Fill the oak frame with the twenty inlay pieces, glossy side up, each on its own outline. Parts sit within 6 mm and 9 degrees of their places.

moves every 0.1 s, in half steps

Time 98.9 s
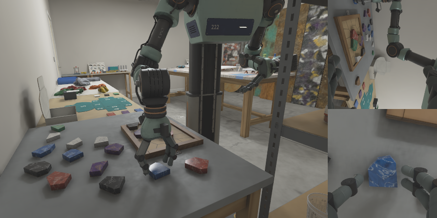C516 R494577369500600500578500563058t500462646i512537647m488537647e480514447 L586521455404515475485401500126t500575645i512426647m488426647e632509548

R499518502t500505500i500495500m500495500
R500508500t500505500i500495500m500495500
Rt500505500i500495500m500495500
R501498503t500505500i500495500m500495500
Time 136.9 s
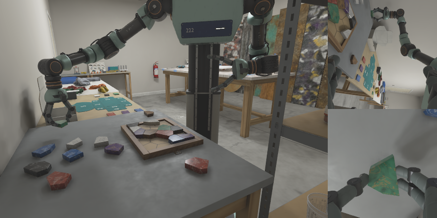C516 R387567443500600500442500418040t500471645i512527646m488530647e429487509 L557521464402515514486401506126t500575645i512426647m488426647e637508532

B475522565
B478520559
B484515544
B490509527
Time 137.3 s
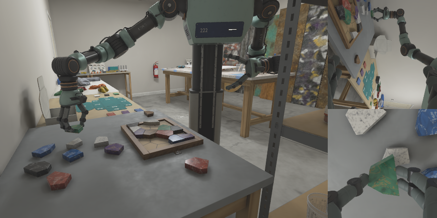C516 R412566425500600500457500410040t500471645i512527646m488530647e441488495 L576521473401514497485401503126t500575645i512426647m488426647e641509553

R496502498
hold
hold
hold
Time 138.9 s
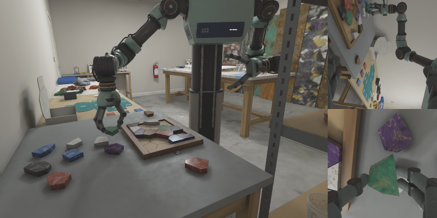C516 R451567420499600500422499437040t500471645i512527646m488530647e451499499 L577521474401515496485401503126t500575645i512426647m488426647e642509555

R614498492500540500500
R605498494500536500500
R588502495501532498500
R571506496501526498500
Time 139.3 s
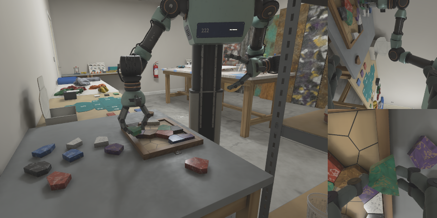C516 R473567418500600500408500460040t500471645i512527646m488530647e466512497 L577521474401515496485401503126t500575645i512426647m488426647e642509555

R546508497500518500500
R527510499500510500500
R513506502500504500500
hold
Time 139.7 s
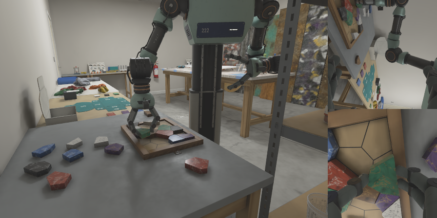C516 R480569418500600500405500468040t500471645i512527646m488530647e473516497 L577521474401515496485401503126t500575645i512426647m488426647e642509555

hold
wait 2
R499498502
R497500501
hold
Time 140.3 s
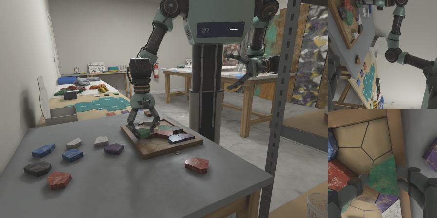C516 R479569418500600500405500468040t500471645i512527646m488530647e473516497 L577521474401515496485401503126t500575645i512426647m488426647e642509555

Rt500510498i500493499m500490498
hold
hold
R502502501
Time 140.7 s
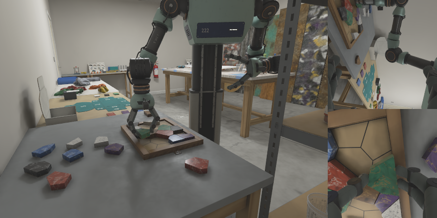C516 R479569418500600500405500468040t500471645i512527646m488530647e473516497 L577521474401515496485401503126t500575645i512426647m488426647e642509555

R502506501
R502512501
R502514501
R501514503
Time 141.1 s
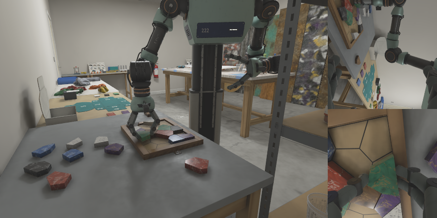C516 R480572418500600500405500468040t500471646i512527646m488530647e474516497 L577521474401515496485401503126t500575645i512426647m488426647e642509555

R499510502
R499510502
R499508502
hold
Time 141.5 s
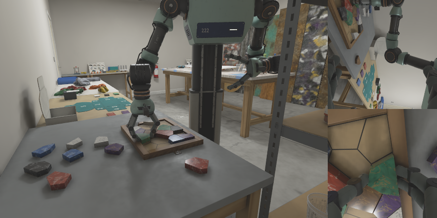C516 R479574418500600500405500468040t500471646i512527646m488530647e475517497 L577521474401515496485401503126t500575645i512426647m488426647e642509555

hold
R502498501
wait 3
Rt500505499i500496499m500495499
R502500501t500501500i500499500m500499500
Rt500499500i500502500m500502500
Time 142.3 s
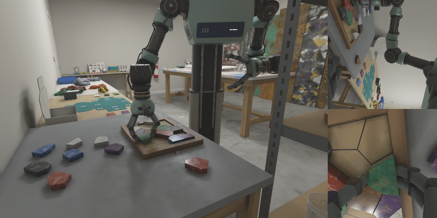C516 R479574418500600500405500468042t500470646i512527647m488530647e475517497 L577521474401515496485401503126t500575645i512426647m488426647e642509555

R501498503t500498500i500503500m500503500
R499486502t500497500i500504500m500504500
R496474500t500494500i500506500m500506500
R477466502500506500500m500503500
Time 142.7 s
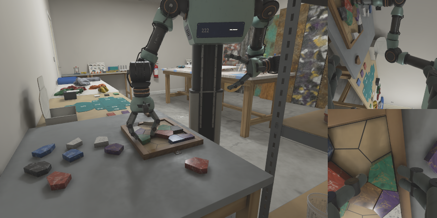C516 R479571417500600500405500469051t500465646i512532647m488535647e474516497 L577521474401515496485401503126t500575645i512426647m488426647e642509555

R450466503500516500500t500497500i500504500
R417476503500526500500
R391488502500532500500
R372494504498536499500
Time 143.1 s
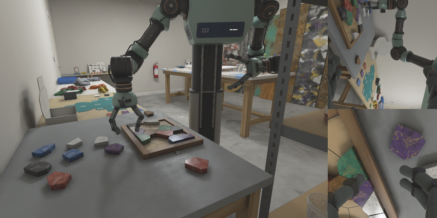C516 R460567418500600500401500488054t500464646i512535647m488536647e459507497 L577521474401515496485401503126t500575645i512426647m488426647e642509555

R369498502498538499500
R364498502500538500500
R364496502499538502500
R371496501499536502500
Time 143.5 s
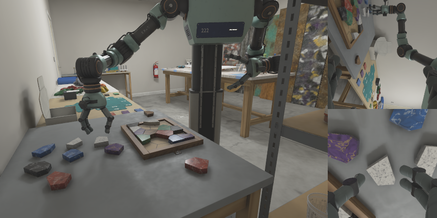C516 R432567418500600500401500515054t500464646i512535647m488536647e447495495 L577521474401515496485401503126t500575645i512426647m488426647e642509555

R384500503499534502500
R406508502499528502500
R426514503499522502500
R455520501499516502500
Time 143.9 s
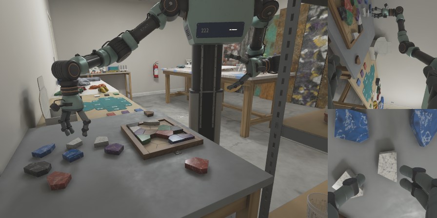C516 R413570418500600500406500534054t500464646i512535647m488536647e446492489 L577521474401515496485401503126t500575645i512426647m488426647e642509555

R479520501499510502500
R496512503
hold
hold
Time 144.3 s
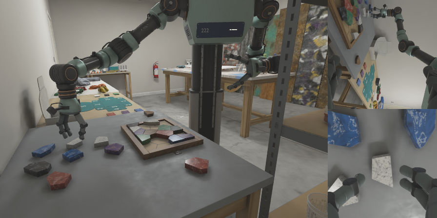C516 R411572418500600499407500536054t500464646i512535647m488536647e448493486 L577521474401515496485401503126t500575645i512426647m488426647e642509555

R502498501
hold
R502506501t500505500i500495500m500495500
R504520502
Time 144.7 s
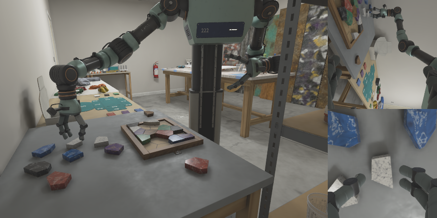C516 R411573418500600499407500536051t500466646i512533647m488534647e448493486 L577521474401515496485401503126t500575645i512426647m488426647e642509555

R504528500t500506500i500495500m500495500
R504524500t500506500i500495500m500495500
R502512501t500506500i500495500m500495500
R502502501500500500500t500506500i500495500m500495500
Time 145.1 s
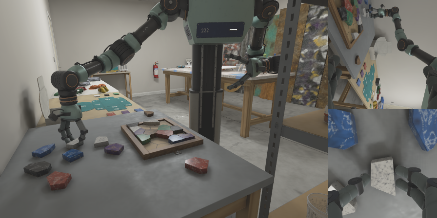C516 R411578418500600499407500536038t500473646i512527647m488528647e450495483 L577521474401515496485401503126t500575645i512426647m488426647e642509555

Rt500506500i500495500m500495500
Rt500501500i500495500m500498500
Rt500503499i500499500
R501498503t500507498i500497499m500495499
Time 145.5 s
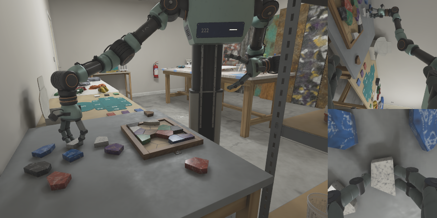C516 R411578418500600500407500536035t500474646i512525647m488527647e451495483 L577521474401515496485401503126t500575645i512426647m488426647e642509555

Rt500511496i500494498m500493498
Rt500512497i500492498m500491498
R502490501t500511497
R502478501
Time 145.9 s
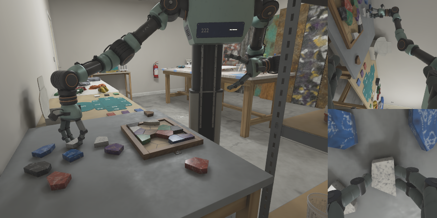C516 R411577418500600500407500536033t500476646i512525647m488527647e450495483 L577521474401515496485401503126t500575645i512426647m488426647e642509555

R509462500500490500500i500492498
R522450499500470500500
R550452497500450500500
R581464492500432500500
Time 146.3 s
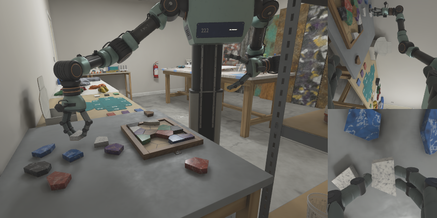C516 R418569417500600499401500512033t500476646i512525647m488527647e447492489 L577521474401515496485401503126t500575645i512426647m488426647e642509555

R606482490500420500500
R621492487500412500500
R624496486500410500500
R625498484501408498500
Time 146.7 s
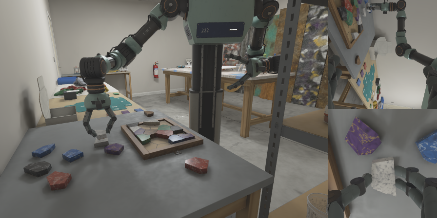C516 R443567414499600499413499450033t500476646i512525647m488527647e451498493 L577521474401515496485401503126t500575645i512426647m488426647e642509555

R627498485501406498500
R624498486500408500500
R624498486500408500500
R627498485500406500500
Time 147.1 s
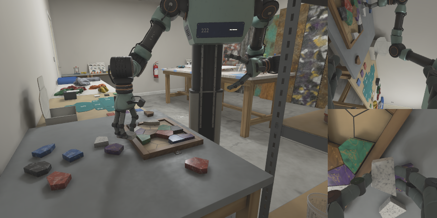C516 R468567410500600500463500407033t500476646i512525647m488527647e465510491 L577521474401515496485401503126t500575645i512426647m488426647e642509555

R622498485500410500500
R615498486500416500500
R599500487500426500500
R579502491500440500500
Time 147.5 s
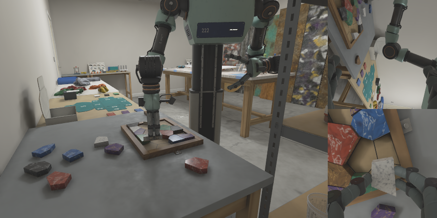C516 R491568407500600500518500402033t500476646i512525647m488527647e485519487 L577521474401515496485401503126t500575645i512426647m488426647e642509555

R557506496500456500500
R538508498500468500500
R520508500500482500500
hold
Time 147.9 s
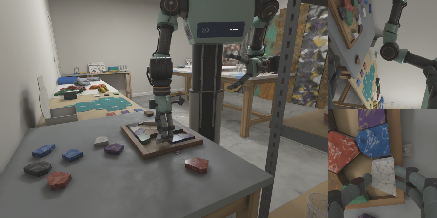C516 R498569407500600500538500407033t500476646i512525647m488527647e495521485 L577521474401515496485401503126t500575645i512426647m488426647e642509555

hold
hold
R496502503500498500500
R496508503
R496512503
